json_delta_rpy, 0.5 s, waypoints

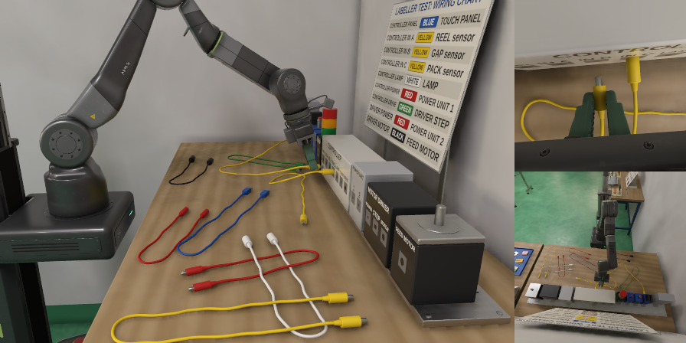R 671 36 923, 32 0 -95, 0 -100 0, 13. Base. Camera 455 -1025 1242, 6 95 -30, 100 -7 -1

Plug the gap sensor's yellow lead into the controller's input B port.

{"arm": {"position": {"x": 4.8, "y": 0.3, "z": -0.6}, "grip": 0.00}}
